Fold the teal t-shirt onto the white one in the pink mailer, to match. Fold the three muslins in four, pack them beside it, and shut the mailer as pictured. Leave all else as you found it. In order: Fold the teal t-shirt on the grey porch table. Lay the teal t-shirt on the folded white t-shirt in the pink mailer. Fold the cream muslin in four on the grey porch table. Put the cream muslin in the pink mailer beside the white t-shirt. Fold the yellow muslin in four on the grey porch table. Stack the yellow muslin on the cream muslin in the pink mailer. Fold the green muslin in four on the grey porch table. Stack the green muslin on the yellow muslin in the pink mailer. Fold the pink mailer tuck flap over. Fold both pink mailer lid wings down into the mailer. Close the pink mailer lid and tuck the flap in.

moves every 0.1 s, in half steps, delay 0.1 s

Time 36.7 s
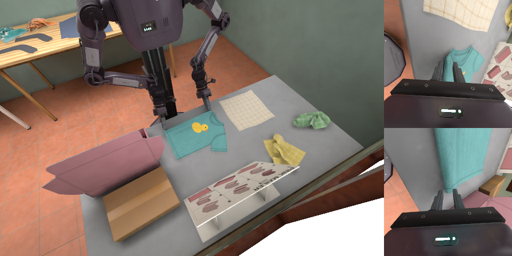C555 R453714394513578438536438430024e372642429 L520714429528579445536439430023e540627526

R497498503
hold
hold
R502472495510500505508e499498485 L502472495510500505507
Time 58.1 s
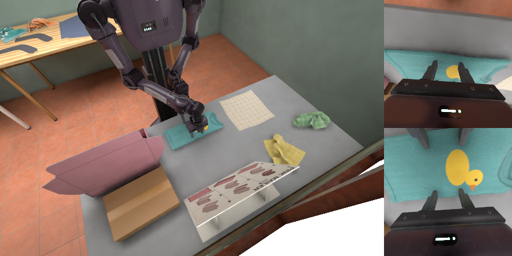C555 R501716383500600500589500545052e423645424 L490716406517592465589500546052e494645507

R498516501 L500514500
R499510503 L500510500
hold
hold
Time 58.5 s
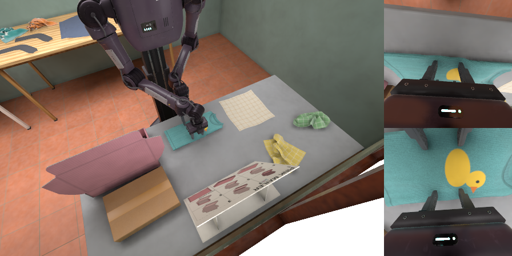C555 R502720383501600500589500545052e423644424 L490719406517592465589500546052e493645507

R498504501
hold
hold
hold
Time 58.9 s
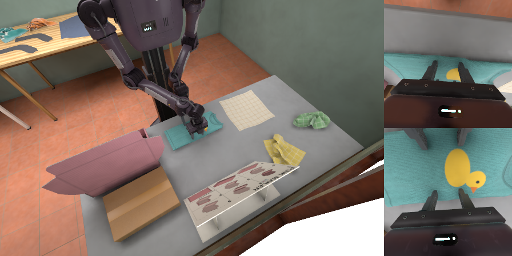C555 R502720383501600500589500545052e423644423 L490719406518592465589500546052e493645506

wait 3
R498504501500500500490 L499504503500500500490
R498504501500500500490 L499504503500500500490
R498502501500500500490 L499504503500500500490
hold
hold
R499504503500500500496 L499504503502500499497
hold
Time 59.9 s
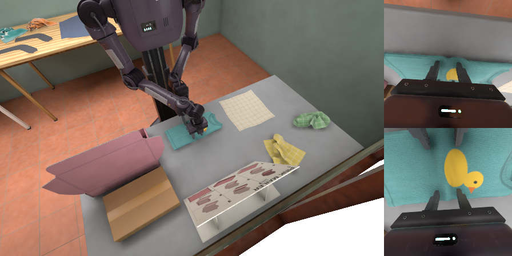C555 R502720383501600500589500545043e423644423 L490719406518592465589500546042e493645507

hold
hold
R498502501500500500490 L499504503501502502490
R498502501500500500490 L499504503501502502490
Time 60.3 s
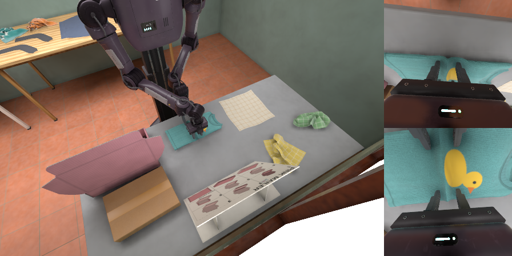C555 R502720383501600500589500545032e423644423 L490719405518592465589500546032e493645506

R498504501503500501496 L499504503500500500496
hold
R499502503500500500500
hold
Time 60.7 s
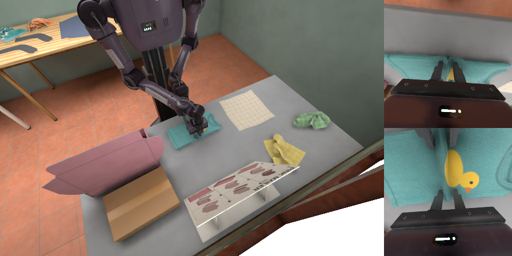C555 R502720383500600501589499545025e424644423 L490719405518592465589500546025e493645506

R498504501
hold
R498502501500500500490 L501504502500500500490
R498502501500500500490 L501504502500500500490
R498504501500500500490 L499504504502500499497
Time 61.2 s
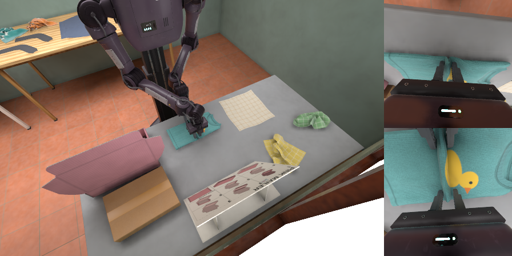C555 R502720383500600500589500545025e424644423 L490719405518592465589500546016e493645506

hold
L499504503500500500497
hold
hold
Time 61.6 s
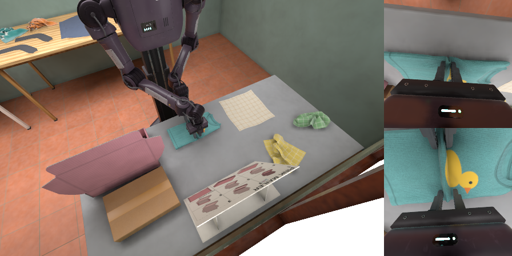C555 R502720383500600500589499545025e424644423 L490719405518592465589500546013e493645506

hold
R498504501500500500497
hold
hold
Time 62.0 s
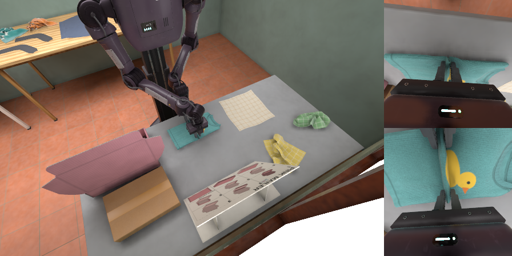C555 R502720383501600500589499546013e424644423 L490719405518592465589500546013e493645507

hold
R496504501500500500493 L499504503503500501493
R496504501500500500493 L499504503503500501493
R498504501 L499504503500502500493
hold
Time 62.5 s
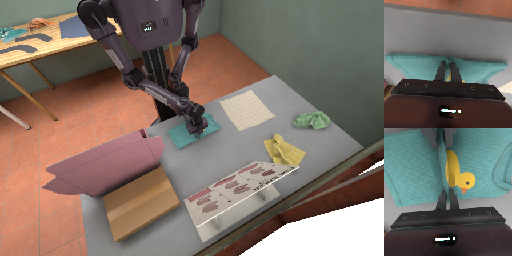C555 R502720383501600500589499546008e423644424 L490719405517592465589500546013e493645506

hold
L501504504
hold
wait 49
Le519504495
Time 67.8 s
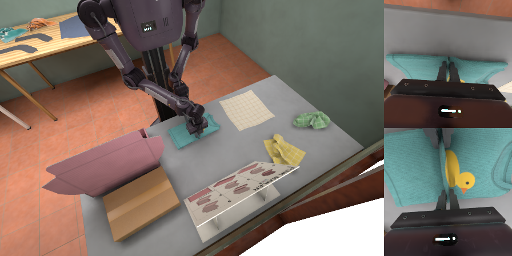C555 R502720383501600500589499546008e424644423 L490719405517592465589501545007e493645507

L499504503e553508489
Le575508483
Le578504480
Le575500477
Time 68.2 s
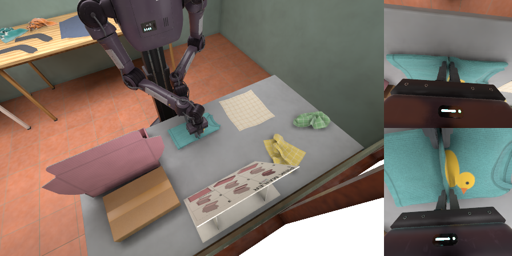C555 R502720383501600500589499546008e424644424 L490719405518592465589500545007e503646505

Le570496477
Le565494474
R496498501 L501498504e556492478
R496482501 L501482504e538492486
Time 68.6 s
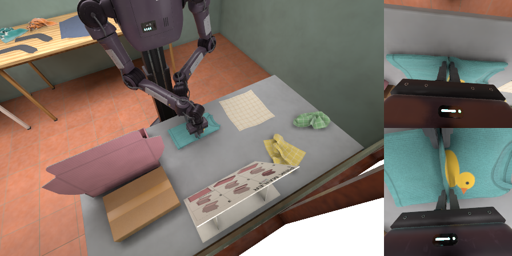C555 R502719383501600500589499546008e424644424 L490719405518592465589500545007e519646500

R498466501 L499464503e524494491
R498450501 L496450501
R498442501 L498444501
R498442501 L501444502
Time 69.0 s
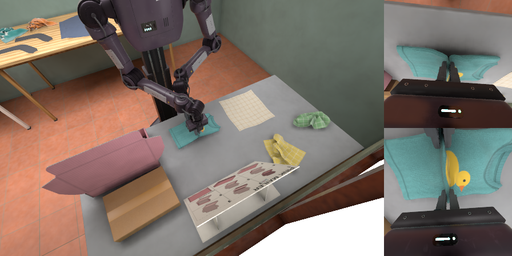C555 R502711383501600500589499545007e422645425 L490710406517592465589500545007e526644497

R499444503 L500444500
R498442501500502500500 L500442500502502499500
R496440499501506502500 L499440503502504499500
R491440499503508501500 L499440503501508502500
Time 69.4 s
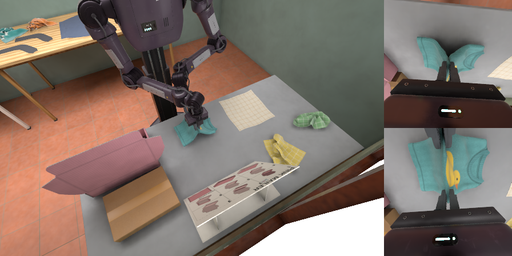C555 R501698383501600500590499544007e422645426 L490697406517592465590500544007e533642493

R491442499503510501500 L499442503501510502500
R489446500501512502500 L497446503502512499500
R489454498500512500500 L498454501502512499500
R487468498500512500500 L501468502502512499500
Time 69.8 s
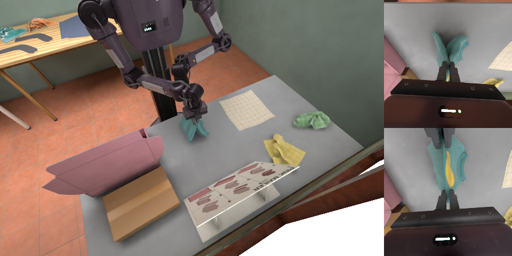C555 R499686382500600501593500537007e422645426 L490685406513593465593500537007e539639489

R487478498500514500500 L499478503499514498500
R487484500502516499500 L500484500499516496500
R487488500501518497500 L502486499501518496500
R485488501499522496500 L502488499501520496500
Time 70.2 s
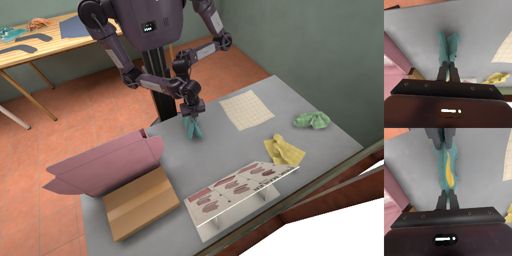C555 R497681382501600502596499526007e421646427 L490680406511593464597499526007e540639491

R484488502499524496500e480504499 L501488497500524494500
R484488504500526494500 L503488497499526492500
R484490504499528492500 L505490496499528492500
R482490504499530492500 L506490494499530492500
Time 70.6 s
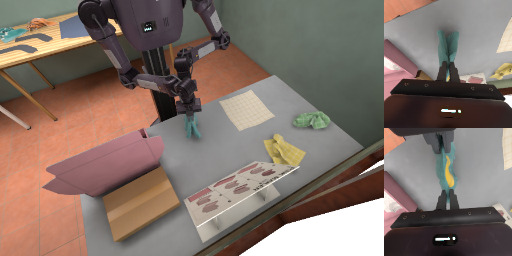C555 R494678382506600501600494508007e417647428 L491678405509592462599493508007e538639495

R480490503499530492500 L506490494499530492500
R480490503499532492500 L506490494497532491500
R482492504498536490500 L506490494496534489500
R482492504497536491500 L507492495498536488500
